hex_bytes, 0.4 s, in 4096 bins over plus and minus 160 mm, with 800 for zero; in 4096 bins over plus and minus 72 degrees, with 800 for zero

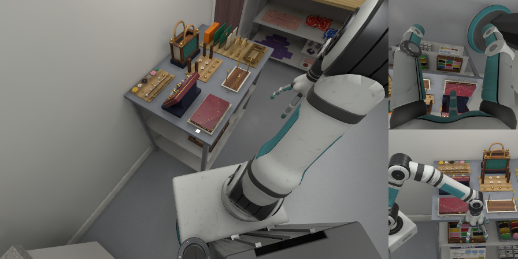R 434 593 474, 0 100 0, -98 0 -21, 158, tips 0 -90 147, 85 -28 147, 53 73 147, -53 73 147, -85 -28 147. Base. Head -12 60. Camera 825, 0 87 50, 100 0 0

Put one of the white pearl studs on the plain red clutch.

7FE8207F68048008000008008008008008008008008008008008008008008008008AEACD775800800
